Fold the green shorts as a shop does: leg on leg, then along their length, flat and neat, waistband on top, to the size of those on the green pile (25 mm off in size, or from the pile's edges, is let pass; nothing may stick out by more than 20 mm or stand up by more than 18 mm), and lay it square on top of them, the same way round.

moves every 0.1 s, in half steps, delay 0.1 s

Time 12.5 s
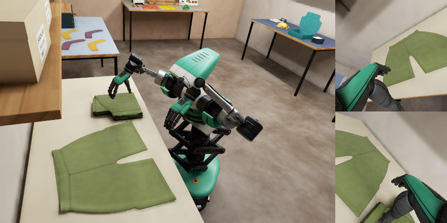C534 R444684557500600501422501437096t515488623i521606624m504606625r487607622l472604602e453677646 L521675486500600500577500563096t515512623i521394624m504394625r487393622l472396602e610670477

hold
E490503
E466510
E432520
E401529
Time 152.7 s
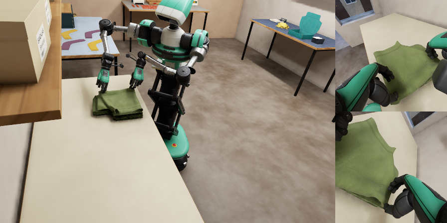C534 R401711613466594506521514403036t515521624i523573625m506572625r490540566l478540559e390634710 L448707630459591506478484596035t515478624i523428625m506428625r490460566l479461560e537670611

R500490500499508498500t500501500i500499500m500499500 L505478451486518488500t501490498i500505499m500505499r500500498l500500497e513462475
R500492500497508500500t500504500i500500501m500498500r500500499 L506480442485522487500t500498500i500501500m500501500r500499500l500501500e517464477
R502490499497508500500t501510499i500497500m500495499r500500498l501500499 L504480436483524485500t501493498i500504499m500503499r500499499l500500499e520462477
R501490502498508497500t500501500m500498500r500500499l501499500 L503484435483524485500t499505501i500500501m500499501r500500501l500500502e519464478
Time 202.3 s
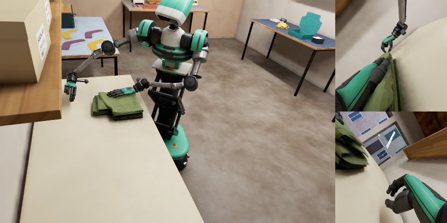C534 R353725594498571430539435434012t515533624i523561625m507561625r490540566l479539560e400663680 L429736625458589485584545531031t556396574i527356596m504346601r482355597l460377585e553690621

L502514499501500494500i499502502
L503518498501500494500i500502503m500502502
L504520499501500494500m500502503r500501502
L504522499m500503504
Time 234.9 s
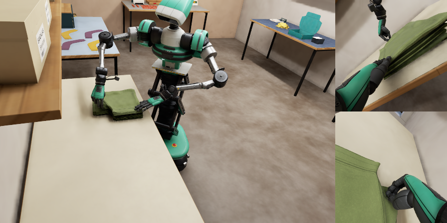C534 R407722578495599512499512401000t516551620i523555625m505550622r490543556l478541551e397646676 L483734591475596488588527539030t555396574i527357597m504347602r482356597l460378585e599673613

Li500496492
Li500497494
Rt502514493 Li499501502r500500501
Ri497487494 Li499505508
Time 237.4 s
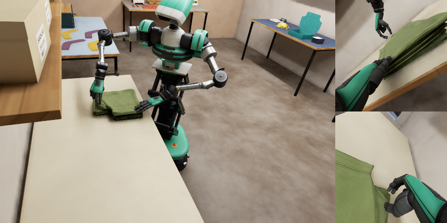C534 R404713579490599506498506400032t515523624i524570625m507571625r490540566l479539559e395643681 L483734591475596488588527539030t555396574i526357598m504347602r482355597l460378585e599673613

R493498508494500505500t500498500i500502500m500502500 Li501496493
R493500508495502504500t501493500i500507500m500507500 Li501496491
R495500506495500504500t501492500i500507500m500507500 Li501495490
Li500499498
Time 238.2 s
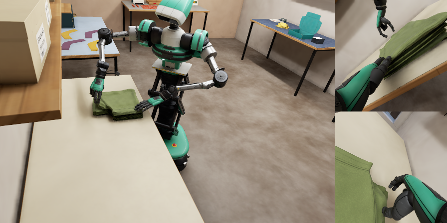C534 R402712582486599501498500400054t515512624i524581625m507581625r490540566l479539559e393643686 L483734591475596488588527539030t555396574i527356595m505346602r482356597l460378585e599673613

Lm500517515
R499504498 Li500501501r500500501
R499508498
R500512500 Li500501501
R500514500 Li500501501
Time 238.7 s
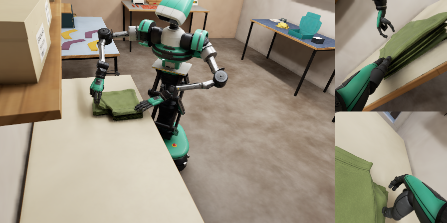C534 R402713582486599501498500400054t515512624i524581625m507581625r490540566l479539559e393643686 L483734591475596488588527539030t555396574i527356596m504347602r482355597l460378585e599673613

R499514498
R497514500
R498516501 Lm500516514
R498518501 Lr500500499
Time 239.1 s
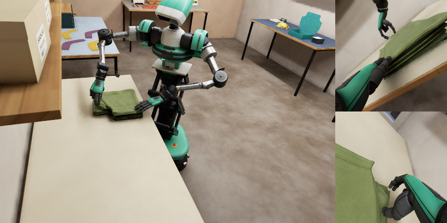C534 R402716582486599501498500400054t515512624i524581625m507581625r490540566l479539559e393644685 L483734591475596488588527539030t555396574i527357597m504347602r482355598l460378585e599673613

R499516498
R499514498 Li500501501
R500512500e500496497
R500510500t500502500i500498500m499498500 Lr500500501
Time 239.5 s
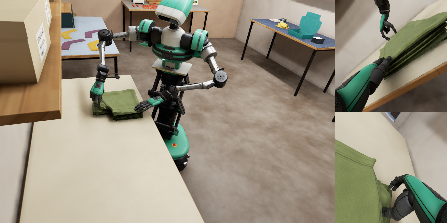C534 R402719582486599501498500400054t515512624i524581625m507581625r490540566l479539559e394646685 L483734591475596488588527539030t555396574i527357597m504347602r482355597l460378585e599673613

Rt500505500
R498504501t500502500i500499500m500499500
R500502503t500503500i500499500m500499500
Rt501513499i499493500m500493499r500500498l500500499
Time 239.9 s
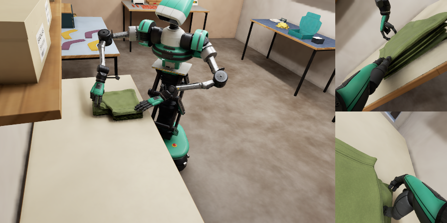C534 R402720582486599501498500400050t515515624i524580625m506580625r490540566l479539559e394645685 L483734591475596488588527539030t555396574i527357597m504347602r482355597l460378585e599673613

R500500503t502524495i499488498m500488497r500500497l501500497 Li500501502
Rt502529492i499485497m500486496
Rt502523493i499486497m500487497r500500497 Lm500516515
R500502500i499490498m500490498r500500497l501500498
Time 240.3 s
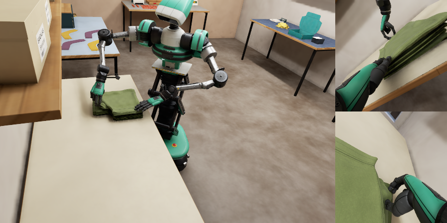C534 R402720583486599501498500400025t516531622i523571624m506571623r490540564l479539557e393645685 L483734591475596488588527539030t555396574i527356597m504347602r482355597l460378585e599673613

R501502502t500505500i500493500m500494500l500500498
R500500503t500500501m500497501r500500497l500500498
Rt500499502l500500498 Lm501516515
R500500500t499497502i500497500m500499501r500501497l500501498
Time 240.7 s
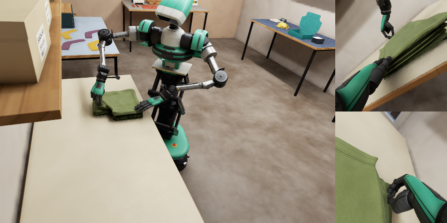C534 R402720584486599501498500400000t517545619i523561624m506559622r490540560l479539555e393645686 L483734591475596488588527539030t555396574i527356597m504347602r482355597l460378585e599673613

R501502502t499496503i500498501m500500502l500501498 Li500501501
hold
R500502503t500501500i500497499m500498500r500501499l500501499
R500500503t500503499i500496499m500497499
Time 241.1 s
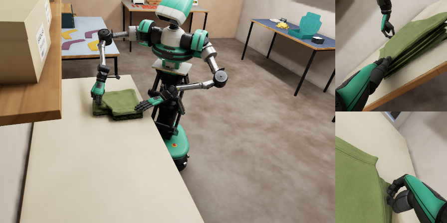C534 R402720584486599501498500400003t516541622i523559625m506559624r490541558l479540552e393645686 L483734591475596488588527539030t555396574i527356597m504347602r482355597l460378585e599673613

Rt501509497i499494498m500494498r499501499l500501499
R498500501t501511496i499493498m500495498r499501499 Li499501501
Rt502517493i498490497m499492497
R498500501t502518492i498489496r500501499
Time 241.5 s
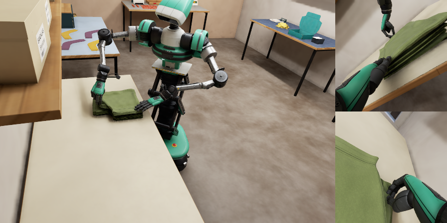C534 R403720585486599501498500400000t516543621i523558624m506555623r490542556l478541551e393645687 L483734591475596488588527539030t555396574i527356597m505347602r482355597l460378585e599673613

R500502500t502517492i498488496m499494498
R500502497t502518492i498487495m500495498
Rr500501500
Ri498486495m500495498 Lm500516515
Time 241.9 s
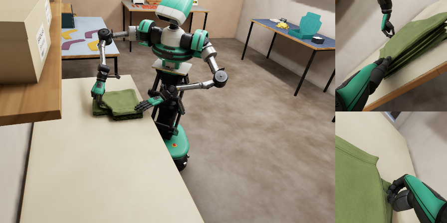C534 R403720585486599501498500400000t516545621i523558625m505550621r490542556l478542551e393645687 L483734591475596488588527539030t555396574i527356597m504347602r482355597l460378585e599673613

R499500498t502519491i498485495
hold
Rm500494498 Li500502501
Ri497485494m500494497
Rt502519491
Rt502520491 Li500501501
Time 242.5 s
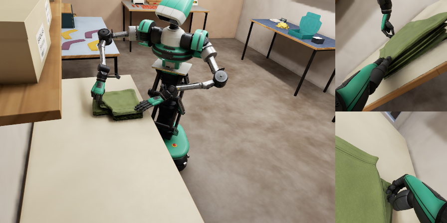C534 R403720585486599501498500400000t516545622i525558625m506549622r490543556l478542551e393645687 L483734591475596488588527539030t555396574i526357597m504347602r482355597l460378585e599673613

Ri496485494m499494497
Rt502520490i496484494 Li500501502
Lm501516514
Rt502520490m500494497 Li500501501
hold
Rt502519491
R499496498t501510496i496489496m500498499r500498502l501499502 Li500500501
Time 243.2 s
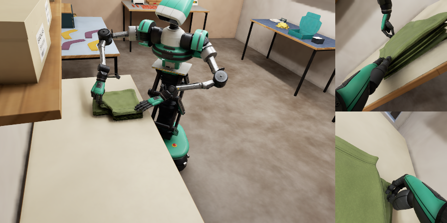C534 R403720585486599501498500400000t516546622i526557626m506549622r490543556l478542551e393645687 L483734591475596488588527539029t555396574i527357597m504347602r482355597l460378585e599673613

R500492497t499496501i497497499m500506502r500499504l501498505 Lm500515514
R500490497t499490502i498500499m500509503r500499506l501498507
R500490497t499488502i499501499m500509502r500499505l500499506
R499488496t499488502i500504500m500507502
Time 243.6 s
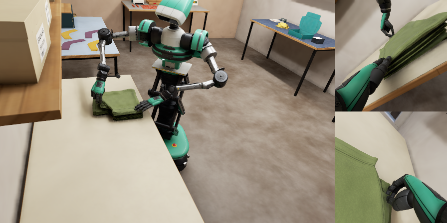C534 R403719585486599501498500400001t515540623i523557625m506555624r490542561l479539557e393644687 L483734591475596488588527539030t555396574i527356597m504346602r482355597l460378585e599673613

R498484494t500494501m500504501r500500502
R497482492i500503500m500503500r500500502l500500501
R496484491r500500502
R493484488499502498500i500501500 Lm501516515
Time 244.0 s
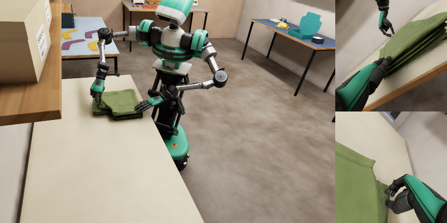C534 R402715584486599500498500400013t515532625i524561625m506561626r490541564l478539559e393643687 L483734591475596488588527539030t555396574i527356597m504346602r482355597l460378585e599673613

R491484484498502497500r500499501
R488484481498502497500r500499501
R487484480496502498500 Li500502501
R487486480496502498500
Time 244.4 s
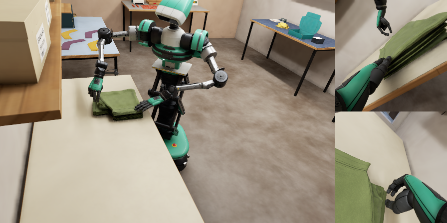C534 R400711581488599499496499400015t515532625i524562625m506562625r490540566l478539559e393643686 L483734591475596488588527539030t555396574i527356597m504346602r482355597l460378585e599673613

R488488481498502497500
R489490483498502497500
R490492487498502497500 Lm500516515
Li500501502
